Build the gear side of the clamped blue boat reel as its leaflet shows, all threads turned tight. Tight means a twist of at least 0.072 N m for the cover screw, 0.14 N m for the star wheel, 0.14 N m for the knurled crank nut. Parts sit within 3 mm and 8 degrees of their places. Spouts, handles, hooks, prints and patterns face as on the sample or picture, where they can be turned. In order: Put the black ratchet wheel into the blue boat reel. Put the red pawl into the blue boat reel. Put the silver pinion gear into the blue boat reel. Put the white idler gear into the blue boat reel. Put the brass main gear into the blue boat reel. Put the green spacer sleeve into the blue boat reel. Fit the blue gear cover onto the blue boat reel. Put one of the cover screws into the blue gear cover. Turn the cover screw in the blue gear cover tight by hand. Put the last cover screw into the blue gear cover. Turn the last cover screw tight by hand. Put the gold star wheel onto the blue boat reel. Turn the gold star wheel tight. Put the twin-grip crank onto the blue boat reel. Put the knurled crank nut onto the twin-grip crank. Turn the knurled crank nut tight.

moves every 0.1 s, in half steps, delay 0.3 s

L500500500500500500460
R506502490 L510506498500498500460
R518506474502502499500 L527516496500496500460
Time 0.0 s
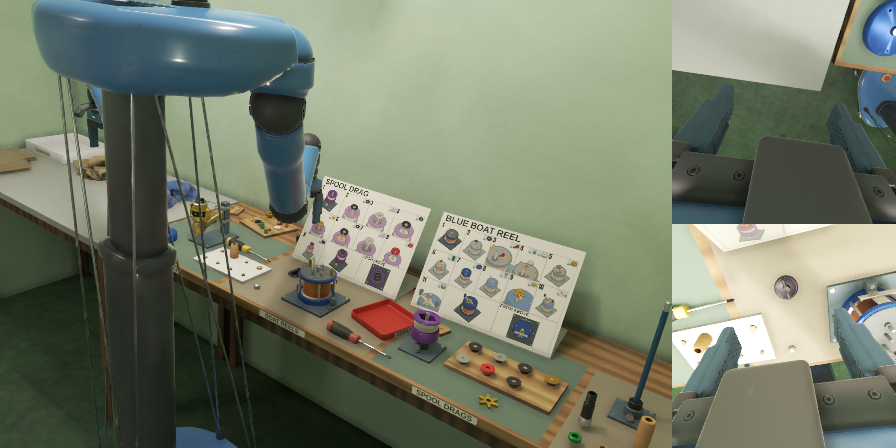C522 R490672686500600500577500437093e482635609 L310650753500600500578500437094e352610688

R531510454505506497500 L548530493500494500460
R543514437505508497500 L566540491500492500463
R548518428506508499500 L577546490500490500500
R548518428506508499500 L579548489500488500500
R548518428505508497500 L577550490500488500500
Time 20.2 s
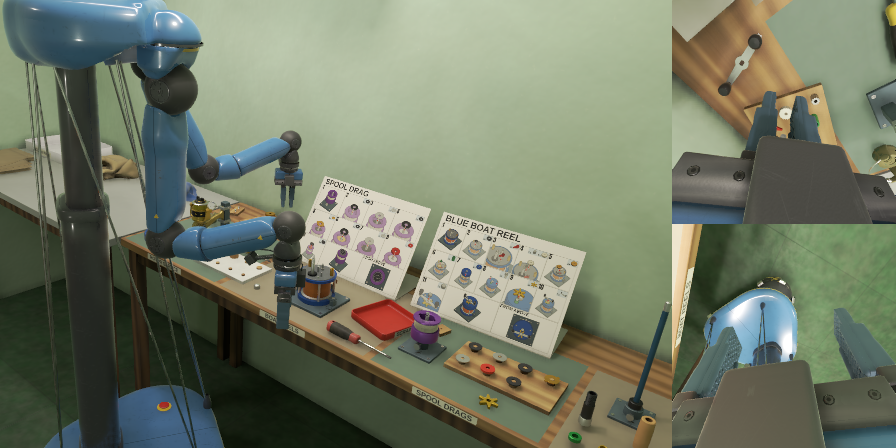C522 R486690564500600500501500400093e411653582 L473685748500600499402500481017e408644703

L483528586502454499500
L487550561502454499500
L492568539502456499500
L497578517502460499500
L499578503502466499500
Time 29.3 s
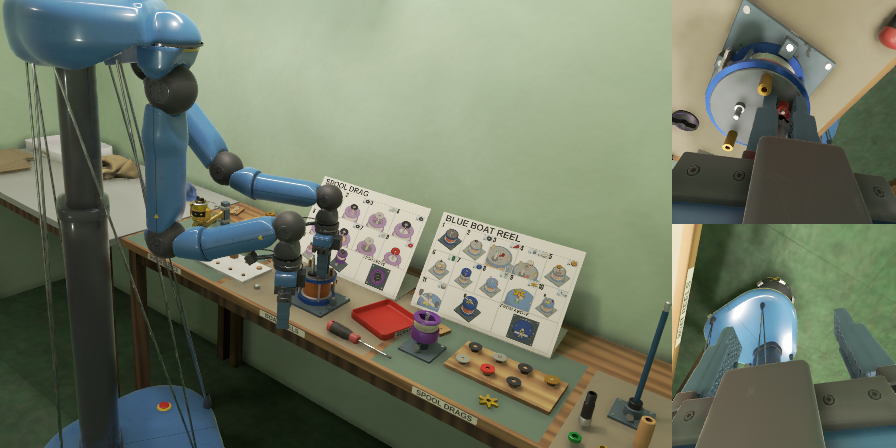C522 R486690564500600500501500400093e411653582 L508694633500600500474500404016e433629660

L495440509500498500500
L491454522500496500503
L481476549501490502500
L473496573501484502500
L465508590500482500500
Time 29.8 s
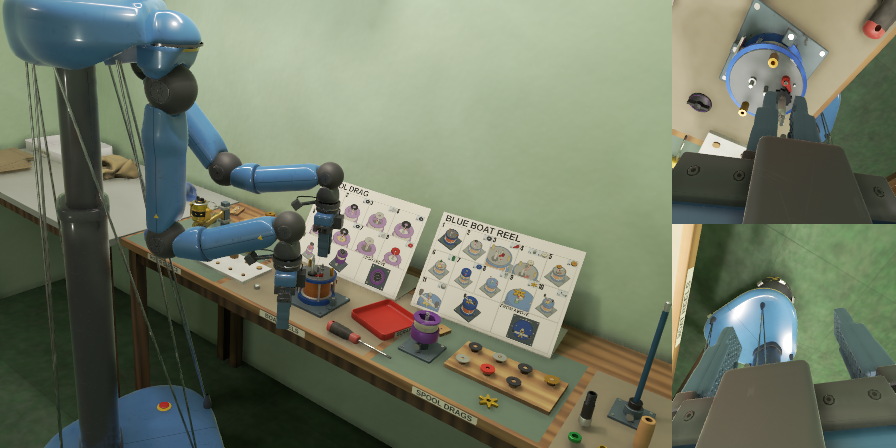C522 R486690564500600500501500400093e411653582 L508679634500600500474500403016e433630661

L464512592500482500500
L469512575500484500500
L477510555500486500500
L483508544501490502500
L483508544501492502500
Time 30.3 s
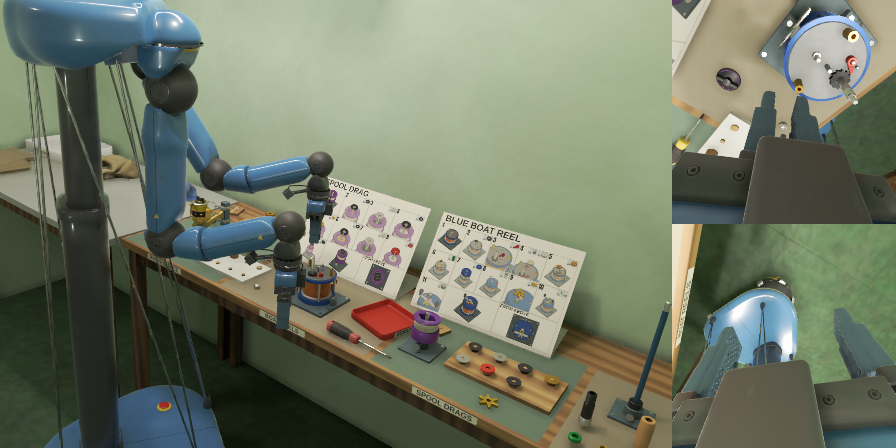C522 R486690564500600500501500400093e411653582 L500678656500600500489500401019e425638670

L476510562500486500500
L466514583500482500500
L460514592500480500500
L457512596500480500500
L456510594503480501500
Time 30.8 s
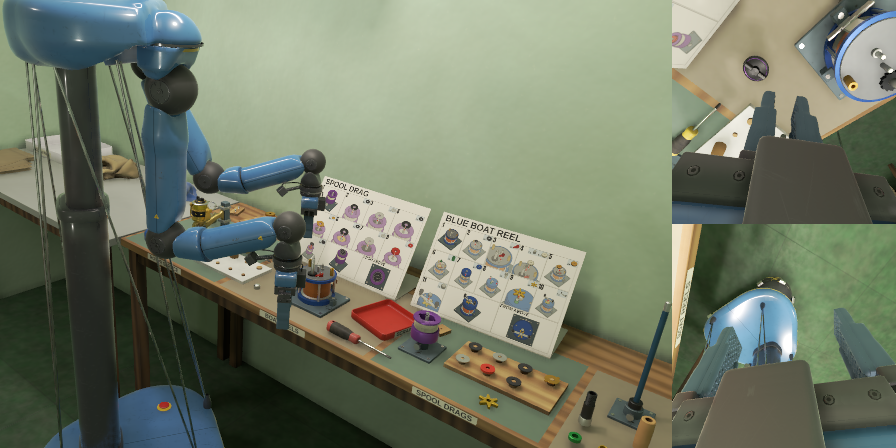C522 R486691564500600500501500400093e411653582 L494681672500600499502499400019e418642677

L456508594503480501500
L456508594500480500500
L456506594500478500500
L454504595501480502500
L452502594501480502500
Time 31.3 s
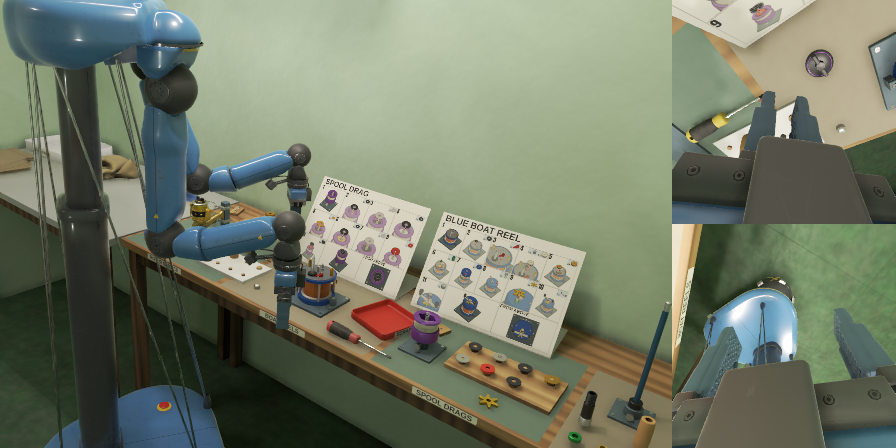C522 R486690564500600500501500400093e411653582 L482684698500600500521500402019e407647685

L452504594502480499500
L453502593502480499500
L453502593501480502500
L453504593501478502500
L455510592502478499500
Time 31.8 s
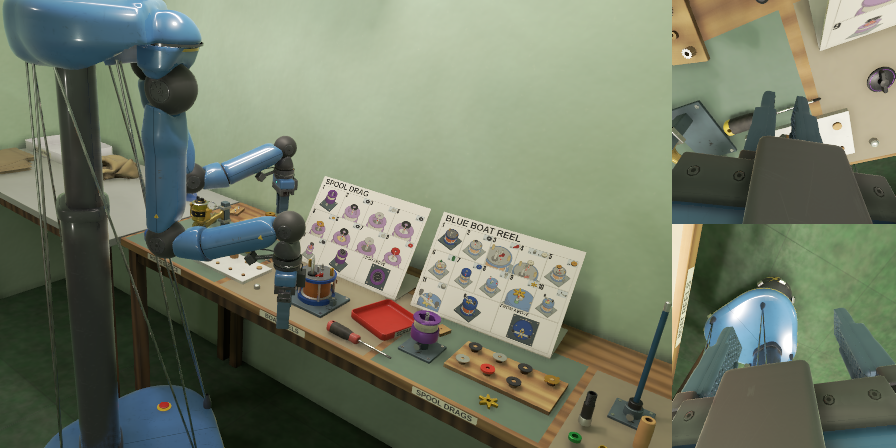C522 R486690564500600500501500400093e411653582 L469685725500600499540499408019e400649692

L459518586502478499500
L466542569501478502500
L477564549501478502500
L487576524503478501500
L496578506502482499500
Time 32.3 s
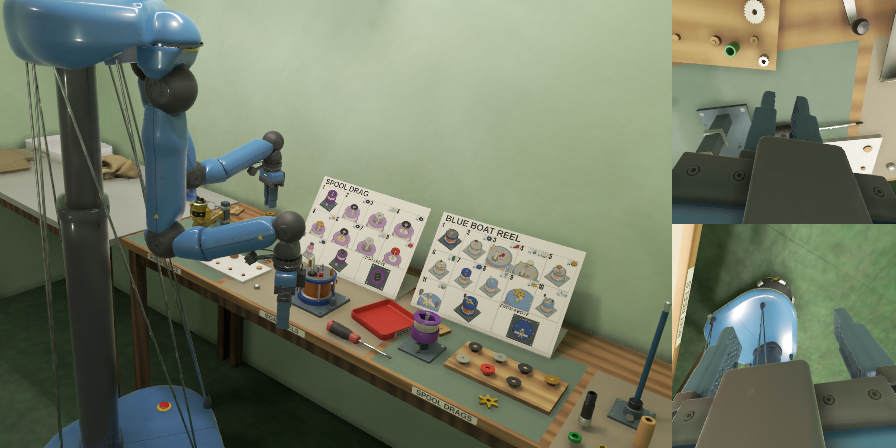C522 R486690564500600500501500400093e411653582 L458688748501600499556499417019e398648699

L500566500500488500500
L499546498500492500500
L500522500502494499500
hold
hold
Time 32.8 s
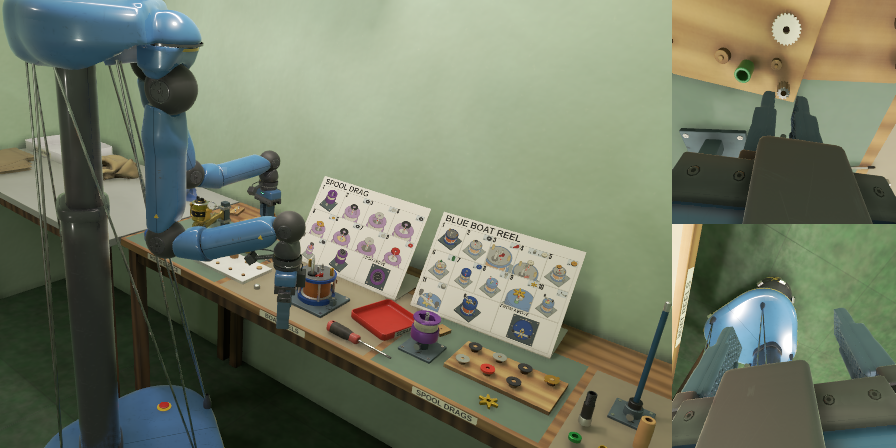C522 R486690564500600500501500400093e411653582 L455708755500600499571500429019e397648701

L499508498
L499520498
L500522500
L501518502
L500510500
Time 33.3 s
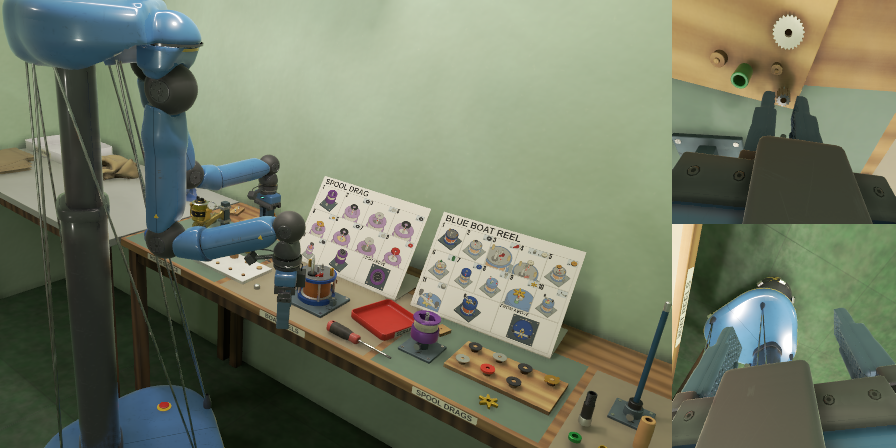C522 R486690564500600500501500400093e411653582 L455711755500600500572500431019e397648700

hold
L500500500
L500500500500502500481
hold
L500500500500500500500
hold
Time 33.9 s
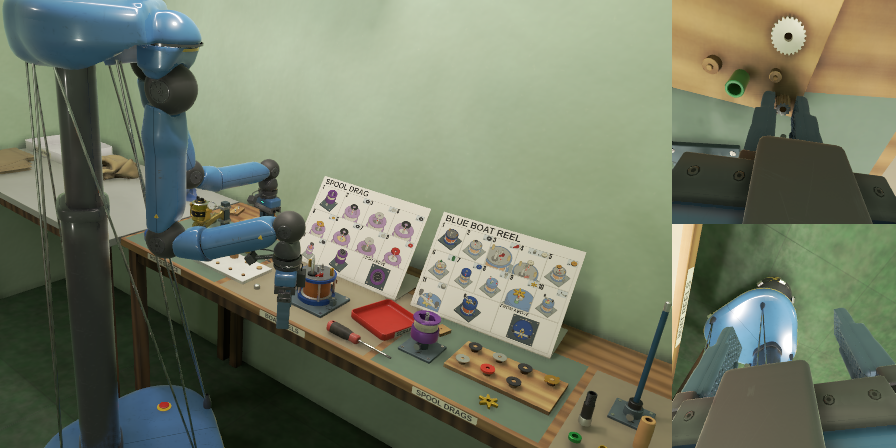C522 R486690564500600500501500400093e411653582 L455715755500600500572500431019e397648701

hold
hold
hold
hold
L500484500
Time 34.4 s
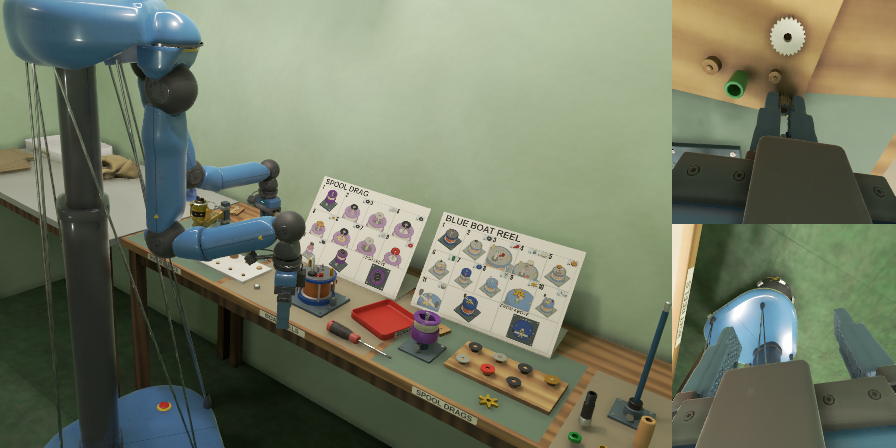C522 R486690564500600500501500400093e411653582 L455715755500600500572500430012e397648701

L500468500
L500450500
L499434498
L500426500
L500426500
L505426496
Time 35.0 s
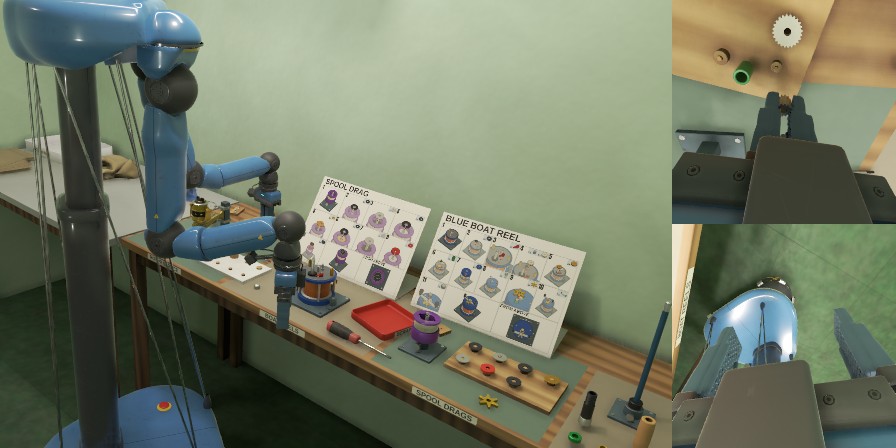C522 R486690564500600500501500400093e411653582 L455706755500600500572500430012e396648700

L513428485
L532442465498502501500
L548458444
L559478430500504500500
L568492423
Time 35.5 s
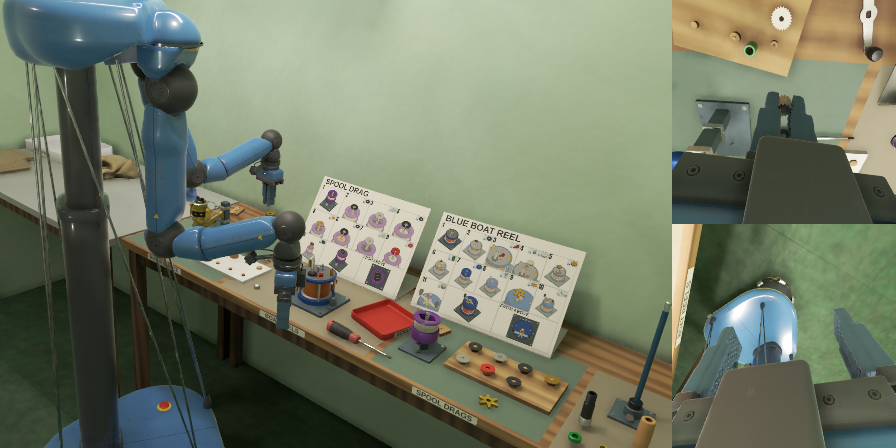C522 R486690564500600500501500400093e411653582 L457686752500600500572500430012e398648701

L569498421500504500500
L569498421500504500500
L566496420499504498500
L565494418499504498500
L562494415499504498500
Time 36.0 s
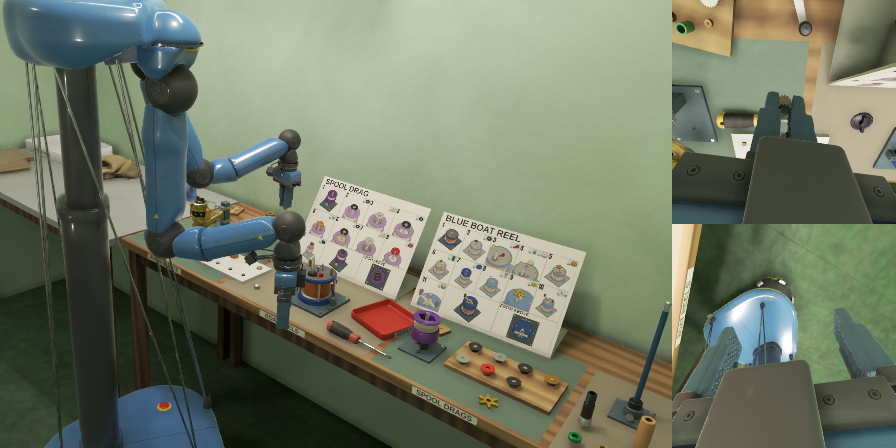C522 R486690564500600500501500400093e411653582 L475682732499600501569501428012e406646697

L556494413499504498500
L550492410498504501500
L544490406498506501500
L536488403
L529486402499504498500
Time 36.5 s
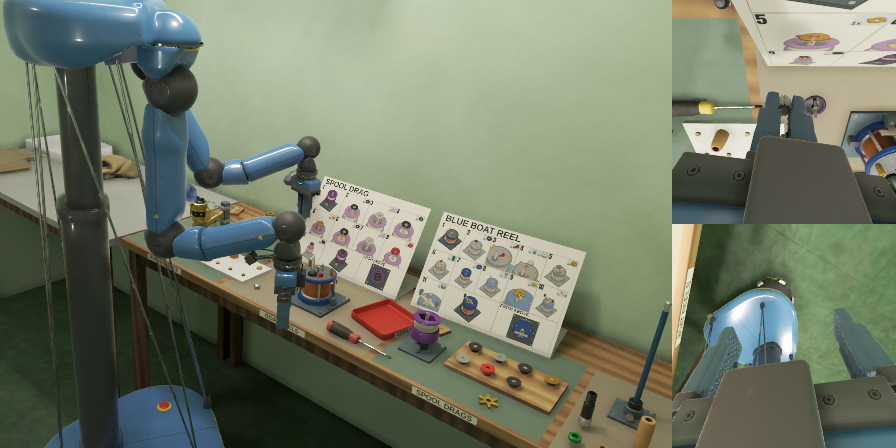C522 R486690564500600500501500400093e411653582 L490680710500600500567500425012e415643691

L522486401499504498500
L518484398500504500500
L515484397500504500500
L514486398500504500500
L514488398498504501500
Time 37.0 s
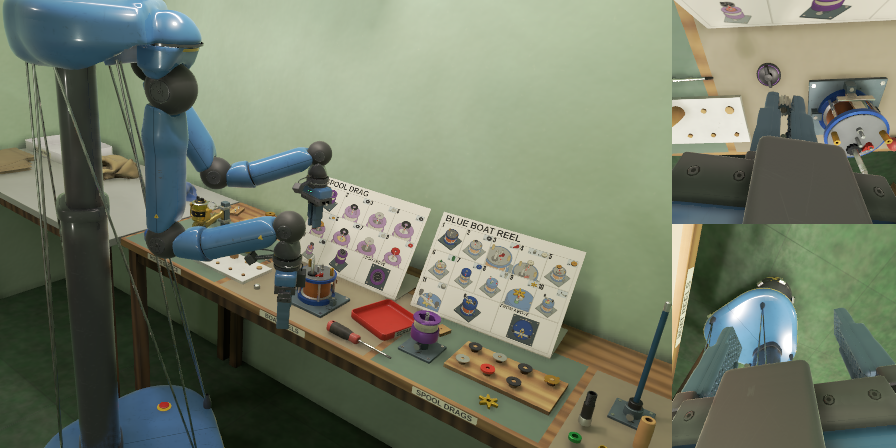C522 R486690564500600500501500400093e411653582 L499677683500600500563500423012e422640682

L514490398497504499500
L514492405499504498500
L512496414500504500500
L507514441
L505532469
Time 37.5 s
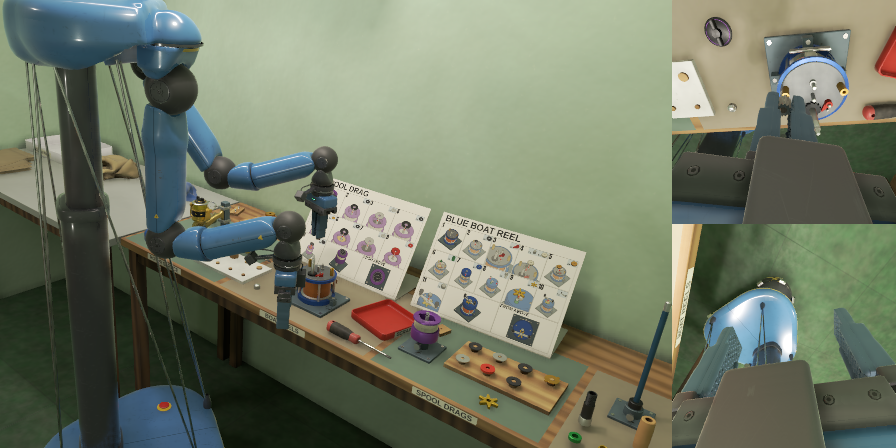C522 R486690564500600500501500400093e411653582 L503674652500600500560500420012e428636670

L501542488
L499544498
L499542503
L500534500
L500520500
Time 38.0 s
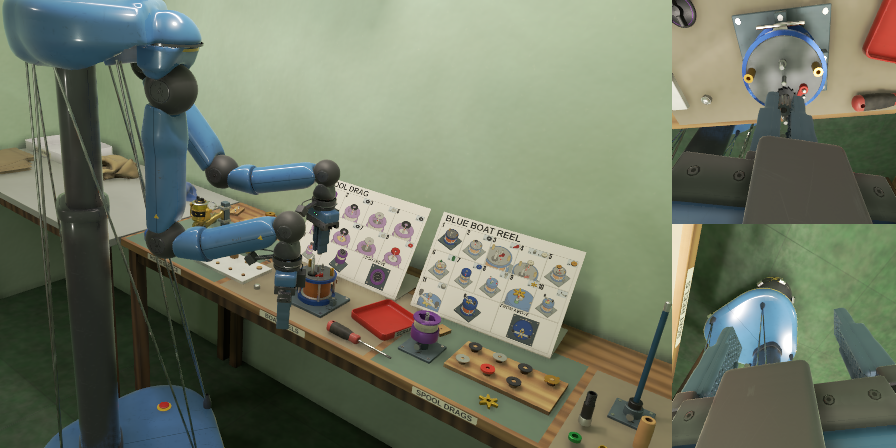C522 R486690564500600500501500400093e411653582 L505681640499600500559501419012e430633664

hold
hold
L500498500
hold
L500504500
L500508500
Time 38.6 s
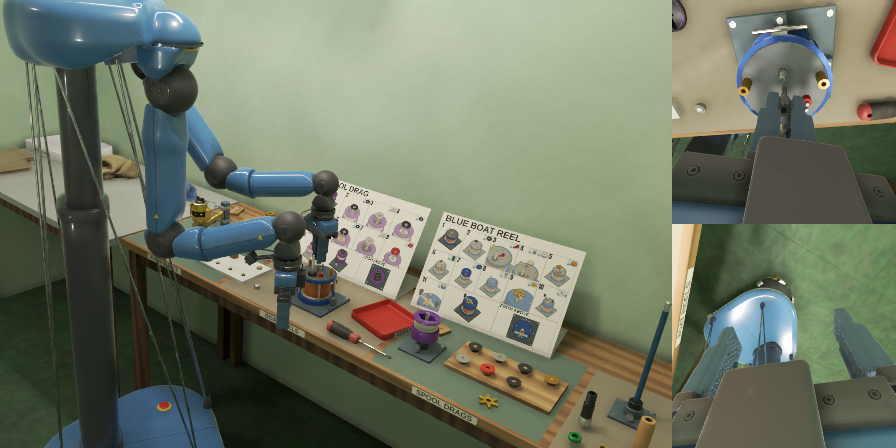C522 R486690564500600500501500400093e411653582 L505687641500600500559500419012e429634664

L500510500
L500510500
L500510500
L500510500
L500512500
L500512500
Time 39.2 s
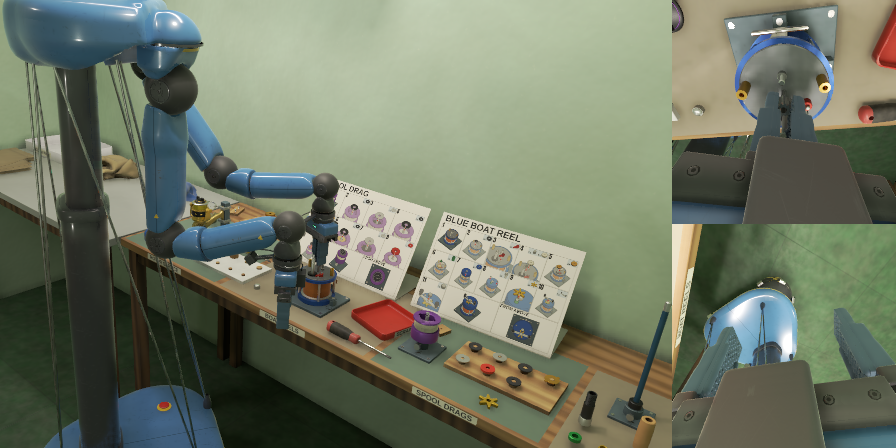C522 R486690564500600500501500400093e411653582 L505689640500600500559500419012e429634664

L500510500
L500508500
L500510500499502498510
L500508500500502500506
L500502500500500500500
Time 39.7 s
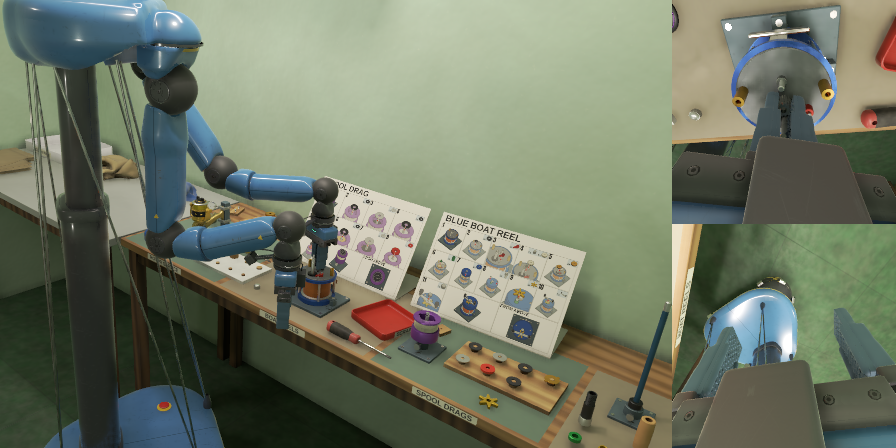C522 R486690564500600500501500400093e411653582 L505692640500600500559500419012e429634664

hold
hold
hold
hold
hold
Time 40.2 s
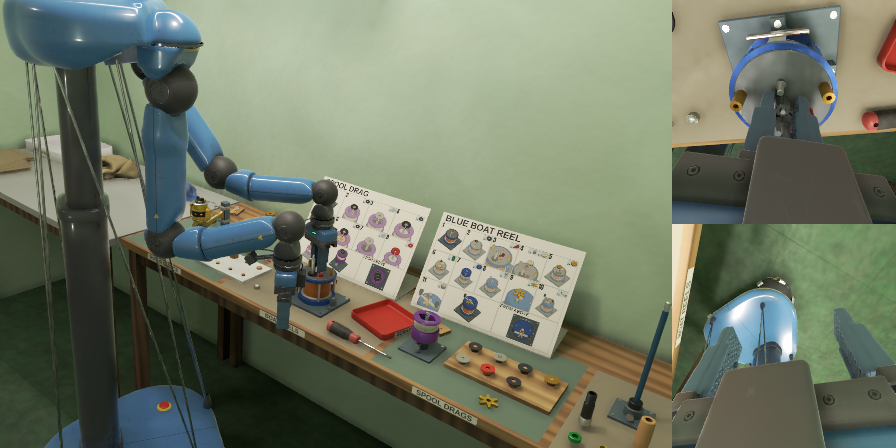C522 R486690564500600500501500400093e411653582 L505694640500600500558500419018e429634664

L500480500
L500456500
L500438500
L498432501
L495442513500498500500
L490462529501496502514
L481486558501492502500
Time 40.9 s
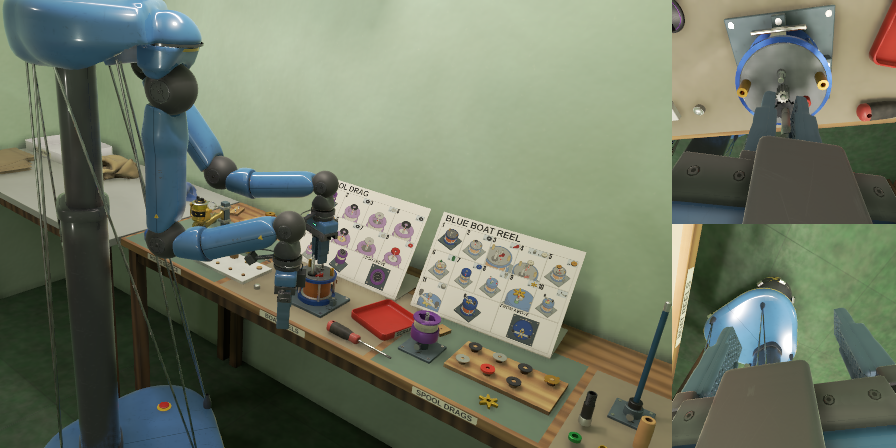C522 R486690564500600500501500400093e411653582 L505685640500600500558500419018e429634664

L475502578500488500500
L474516576500488500500
L480522560500490500500
L486520544500492500500
L489516536500494500500
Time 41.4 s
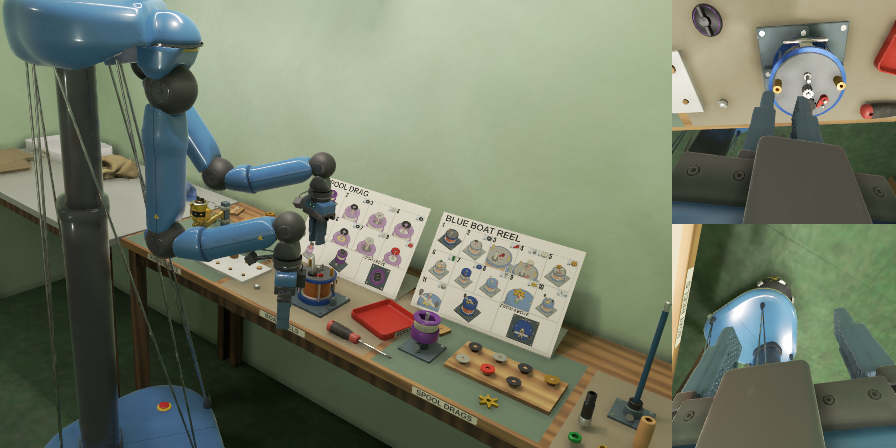C522 R486690564500600500501500400093e411653582 L501677652500600500563500422028e425637669

L481516553501490502500
L473514577501488502500
L468512595500486500500
L466508600500484500500
L465504603500484500500
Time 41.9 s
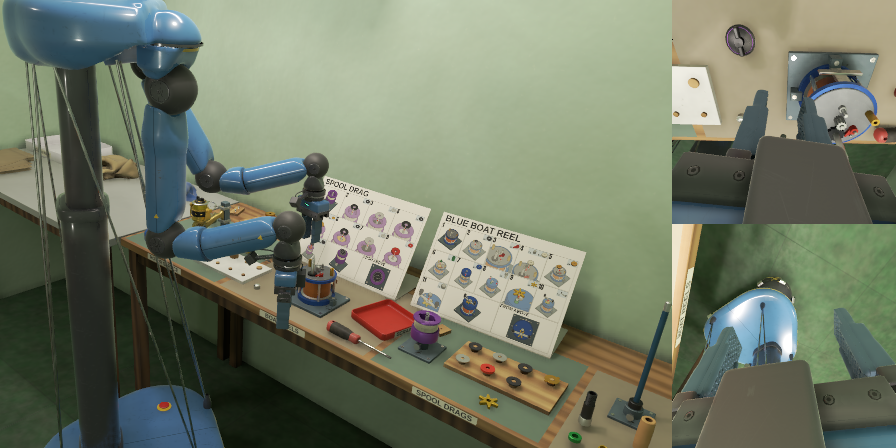C522 R486690564500600500501500400093e411653582 L497682667500600500570500428032e419642676

L466504600502486499500
L466504600503486501500
L466502600501486502500
L466502600500484500500
L466502600500484500500
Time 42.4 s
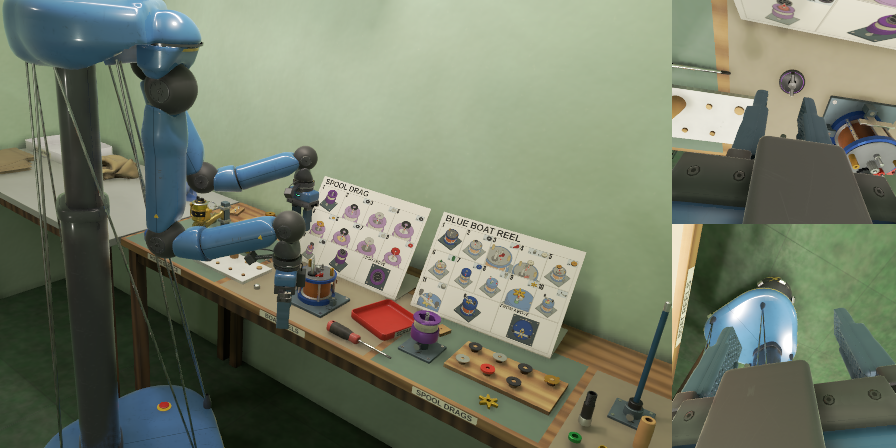C522 R486690564500600500501500400093e411653582 L488684695500600499579499439032e411646685

L467502602502486499500
L467500602503486501500
L466500600501486502500
L466502600500484500500
L468502600502484499500
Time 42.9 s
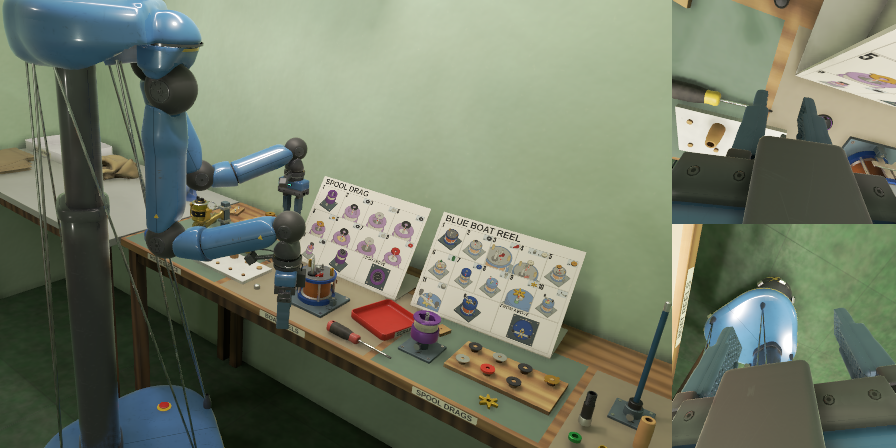C522 R486690564500600500501500400093e411653582 L479685723501600499587499451032e407646694

L468504600503486501500
L466514596501484502500
L469526588500484500500
L478548566502484499500
L487570542502484499500
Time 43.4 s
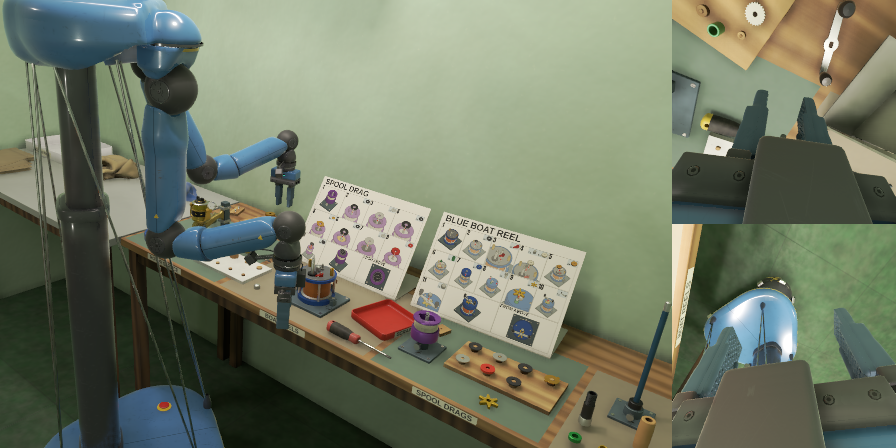C522 R486690564500600500501500400093e411653582 L470686751500600500593500464032e407644704

L493580519502486499500
L500580504502488499500
L502566499500490500500
L501546497500494500500
L501524497502496499500
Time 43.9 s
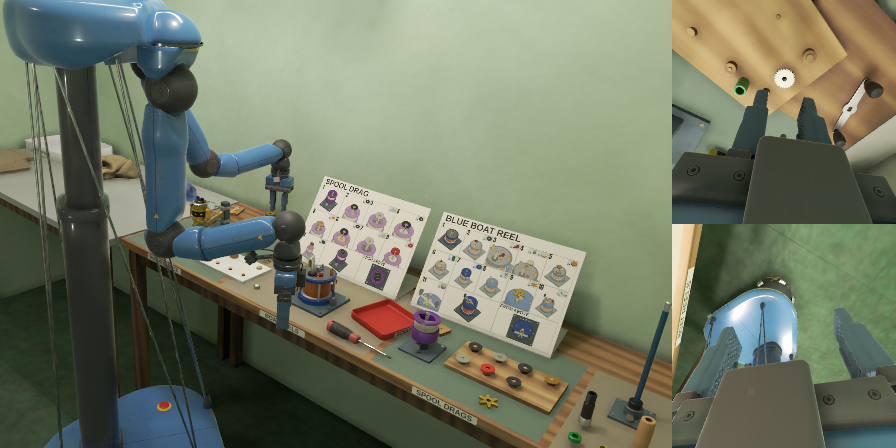C522 R486690564500600500501500400093e411653582 L464701767500600499598500479032e407642712

hold
L499500498500500500500
hold
L500500500
L500508500
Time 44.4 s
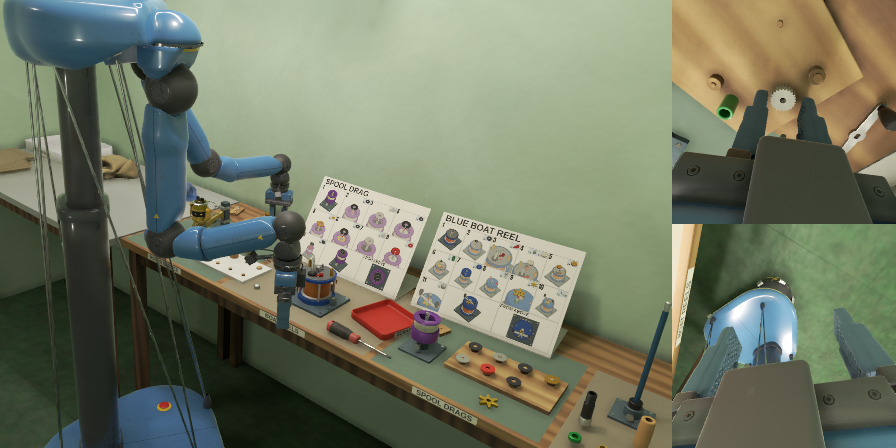C522 R486690564500600500501500400093e411653582 L465712767500600500599500484032e408641712

L500516500
L500518500
L500516500
hold
L500502500
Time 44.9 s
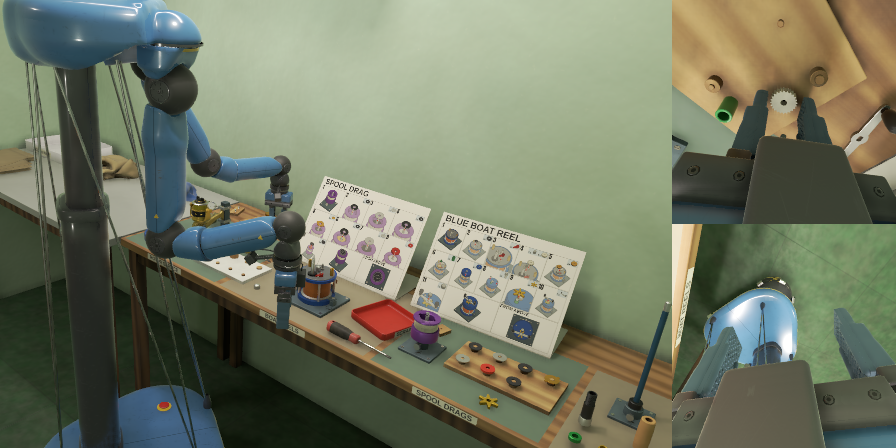C522 R486690564500600500501500400093e411653582 L464714767500600500599500484032e408641712

L500500500500500500468
hold
hold
hold
hold
hold
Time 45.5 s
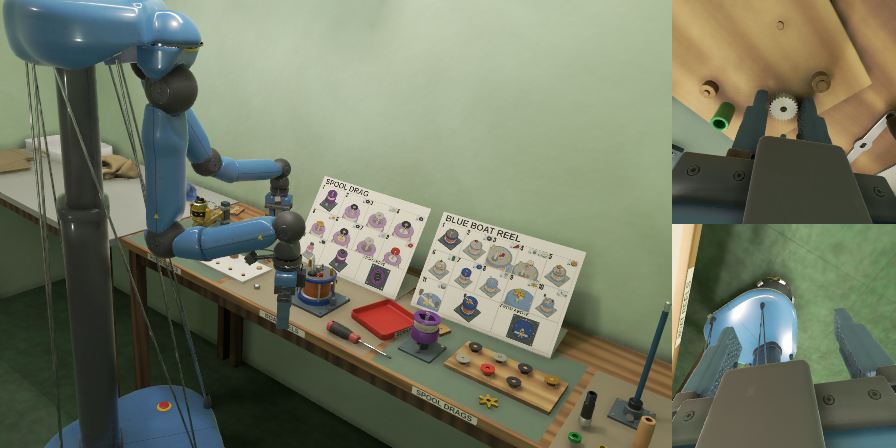C522 R486690564500600500501500400093e411653582 L464717767500600500599500484032e408641713

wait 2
L500484500
L500468500
L499450498
L499436498
L499428498
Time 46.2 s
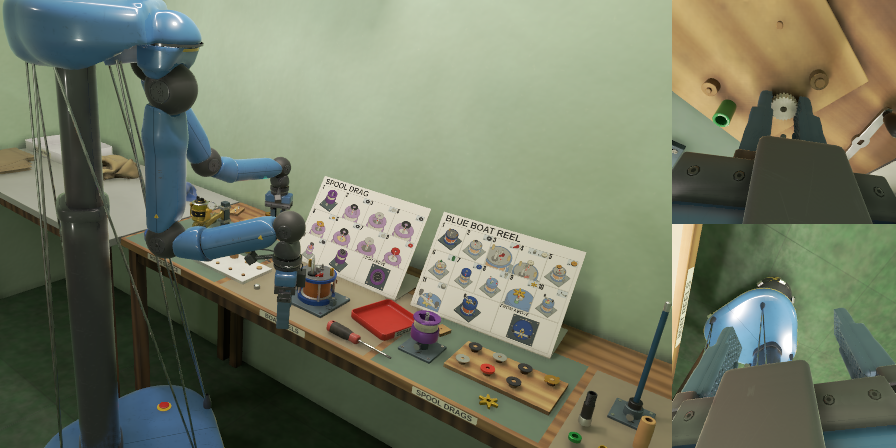C522 R486690564500600500501500400093e411653582 L464714767500600500599500484024e408641712

L500426500
L503424492500502500500
L507426481500504500500
L516444455501506502500
L526462428499510503500
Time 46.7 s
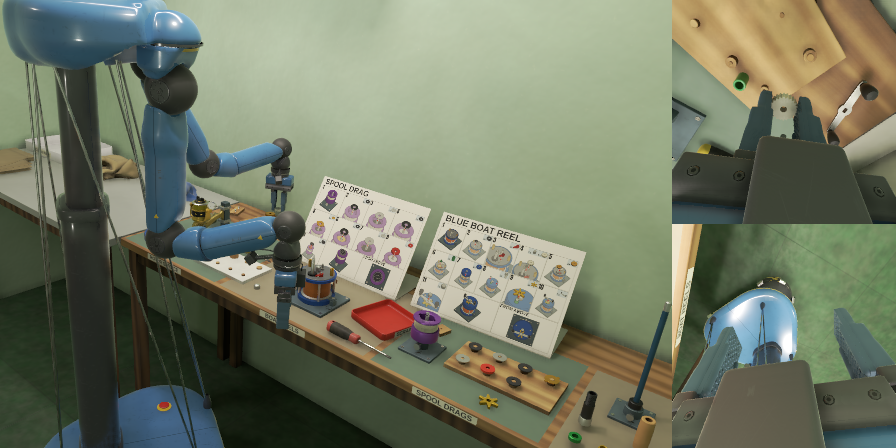C522 R486690564500600500501500400093e411653582 L464695767500600500599500484024e407642711

L532480409498512501500
L536492403499514498500
L536498403500514500500
L535498401498514501500
L535498401498514501500
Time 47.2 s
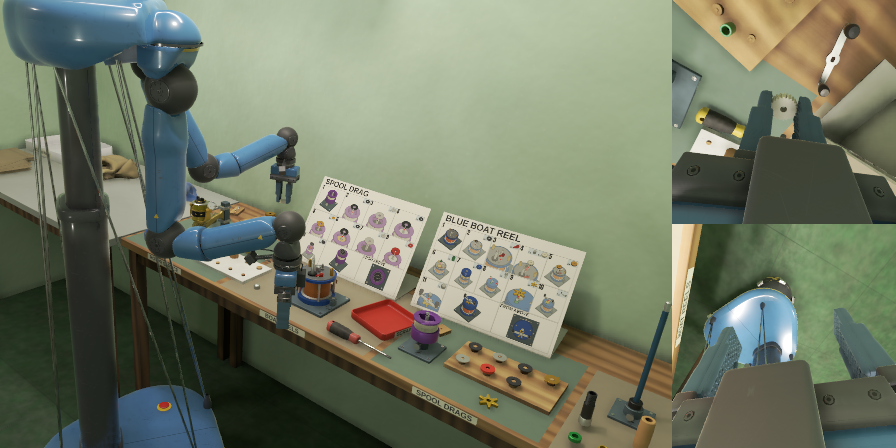C522 R486690564500600500501500400093e411653582 L471684749500600500597500475024e408644705

L535498401499514498500
L536494403499514498500
L536494403500514500500
L536492403500514500500
L536492403498514501500
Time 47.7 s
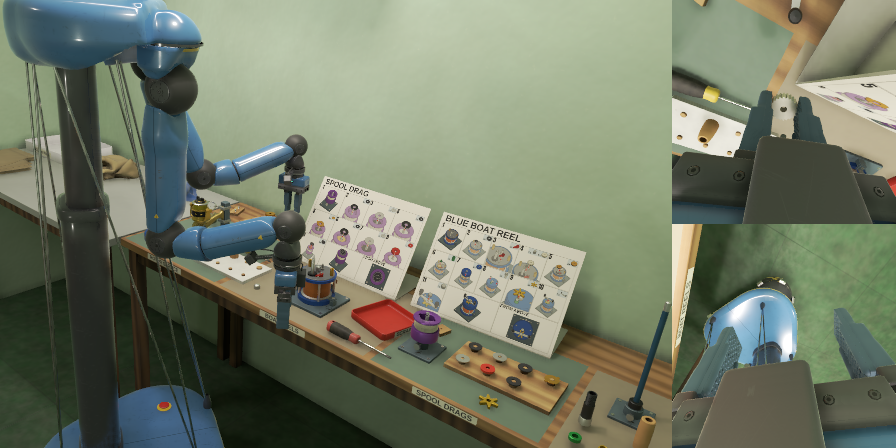C522 R486690564500600500501500400093e411653582 L480683722500600500593500462024e408646694

L536490403497514499500
L535488401499514498500
L536486403500514500500
L538484402498514501500
L536484403497514499500
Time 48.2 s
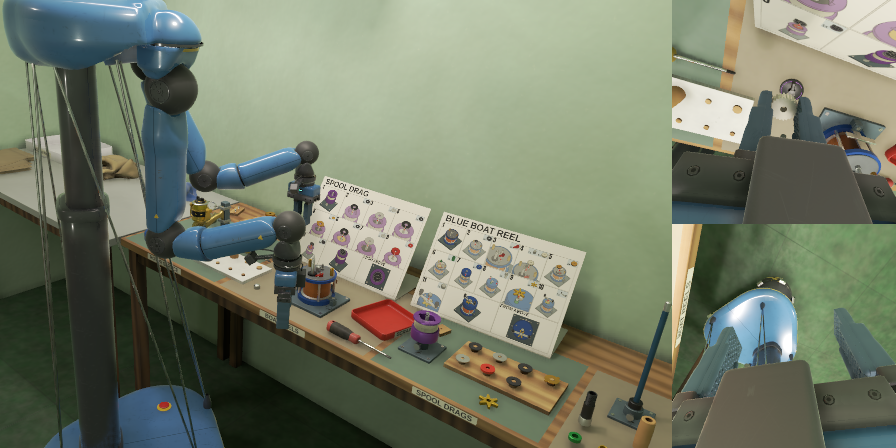C522 R486690564500600500501500400093e411653582 L490681694500600500587500450024e413645686

L536484403499514498500
L536486403500514500500
L536488403500514500500
L536490408499514498500
L531496417497512499500
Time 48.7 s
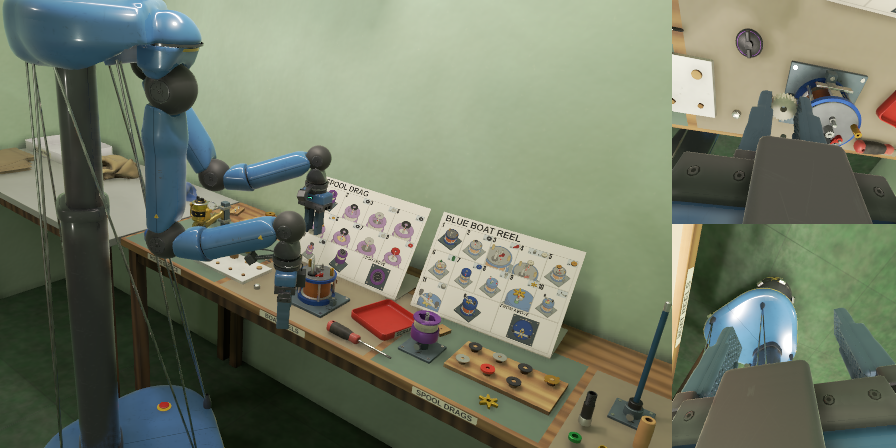C522 R486690564500600500501500400093e411653582 L500677667500600500579500439024e422640677

L523512440498508501500
L512528465500506500500
L505540487
L499544498
L498542501
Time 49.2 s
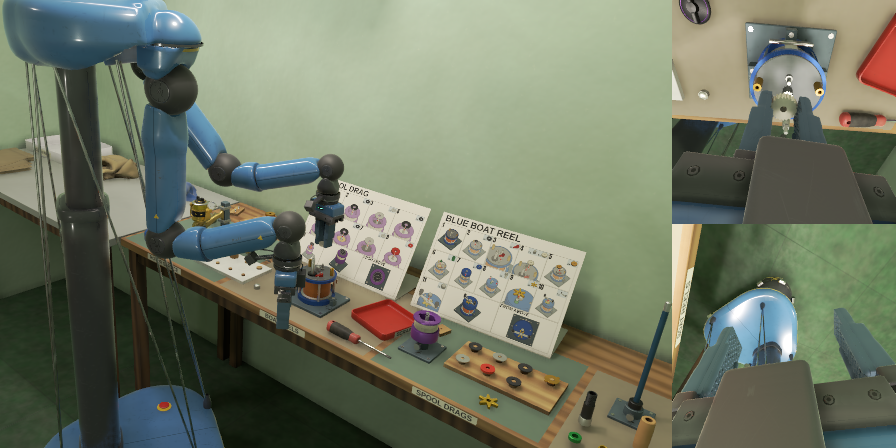C522 R486690564500600500501500400093e411653582 L507677646499600500572501431024e432632666

L500534500
L500520500
hold
hold
hold
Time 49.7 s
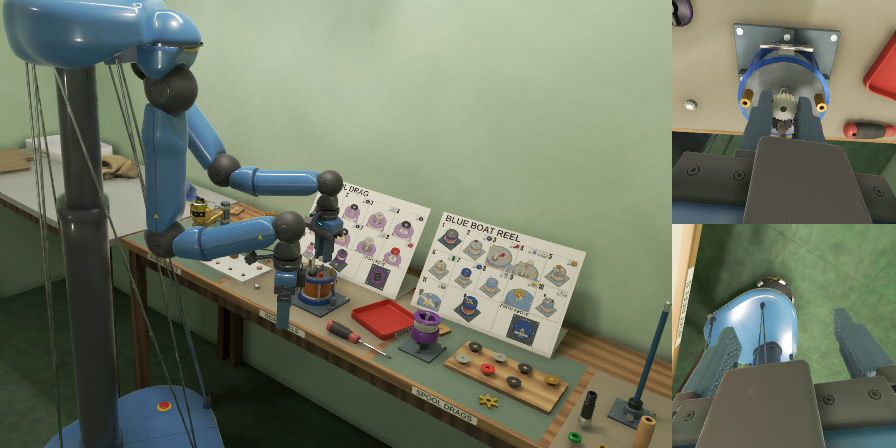C522 R486690564500600500501500400093e411653582 L508688644500600500571501430024e431632665

L501502502
L501506502
L501508502
L500510500
L500512500
L500510500
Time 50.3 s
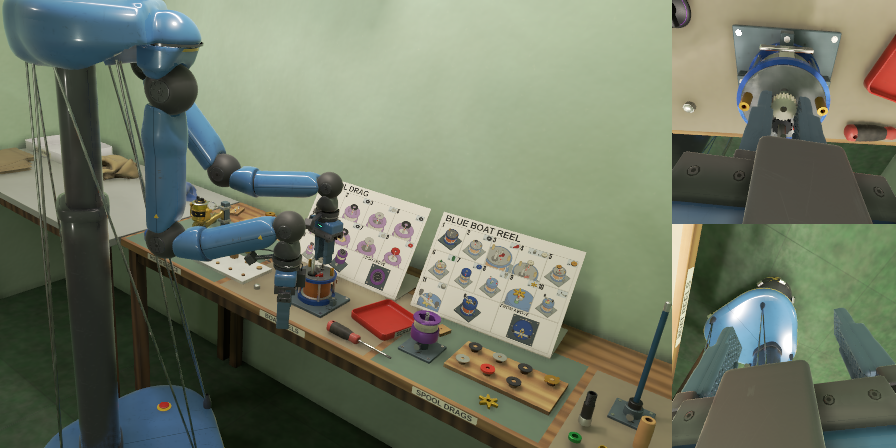C522 R486690564500600500501500400093e411653582 L508689644500600500571500430024e431632666

L500512500
L500512500
L500510500
L500506500499500498510
L500502500499500498507
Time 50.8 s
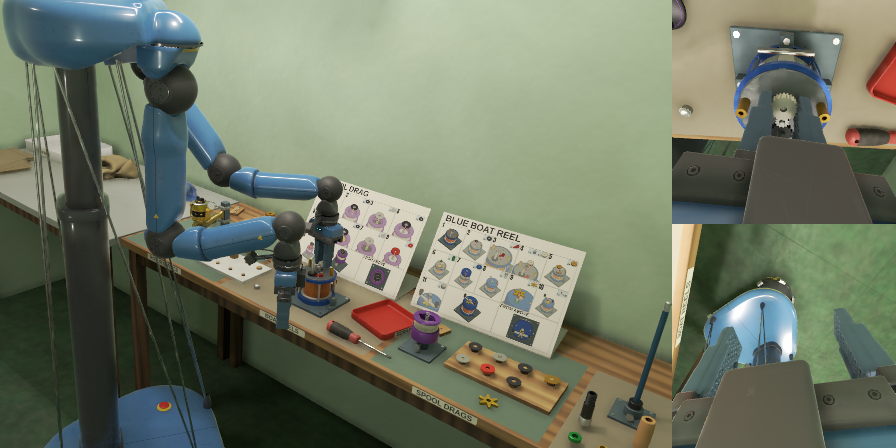C522 R486690564500600500501500400093e411653582 L508693644500600500572500430024e431632666

L500500500500500500500
hold
hold
hold
hold
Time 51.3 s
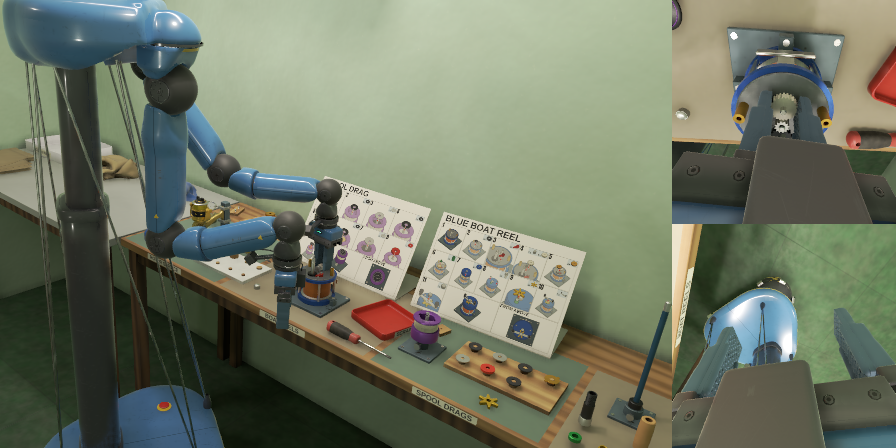C522 R486690564500600500501500400093e411653582 L508694644500600500572500430028e431633666

hold
L500480500
L500458500
L500442500
L499434503
L495440509
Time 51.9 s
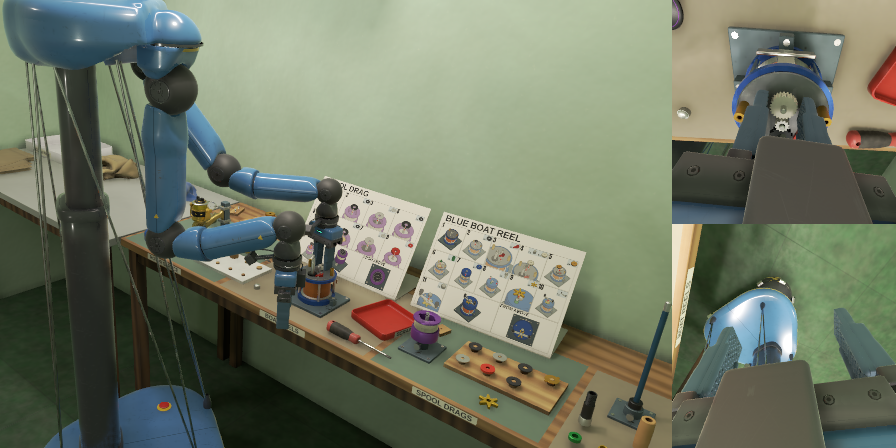C522 R486690564500600500501500400093e411653582 L508694644500600500572500430031e431633666

L492454520500498500512
L484476545500494500500
L474496572501494502500
L467508589501494502500
L463510595500492500500
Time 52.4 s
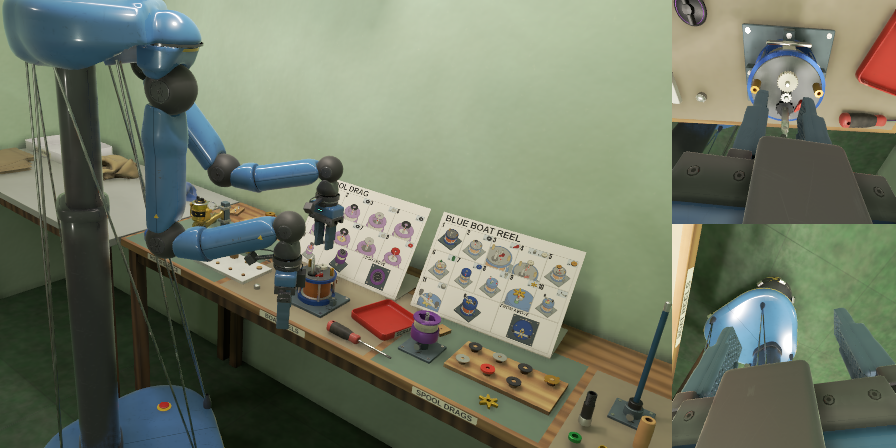C522 R486690564500600500501500400093e411653582 L507677647501600500572499430031e431633667

L463512595500492500500
L463514595500492500500
L463514595501490502500
L463514595501490502500
L463514595500492500500
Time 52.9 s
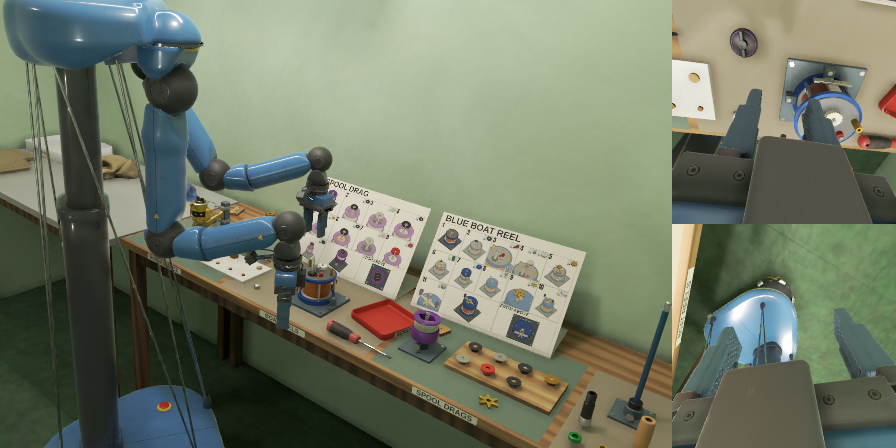C522 R486690564500600500501500400093e411653582 L500678668500600500576499435043e422640677

L463512595500492500500
L462510593503492501500
L461508594503492501500
L461508594500492500500
L461506594500492500500
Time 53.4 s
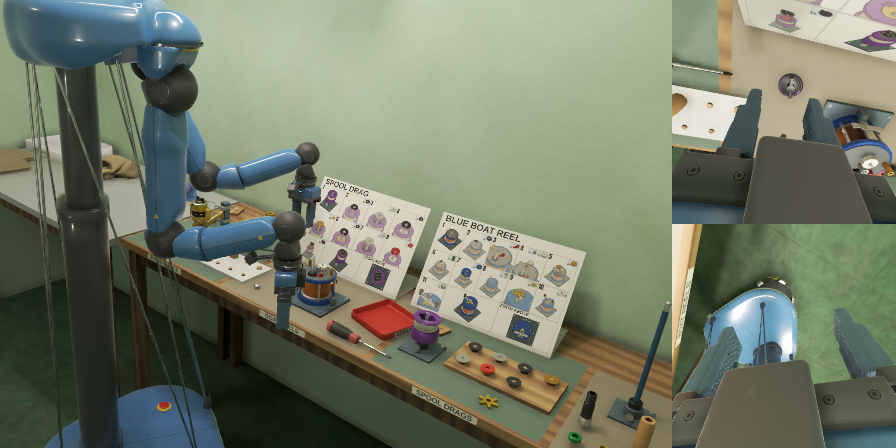C522 R486690564500600500501500400093e411653582 L489682697500600499582499443043e413645686

L461506594503492501500
L461504594503492501500
L459504595500492500500
L459502595500492500500
L460502592500492500500
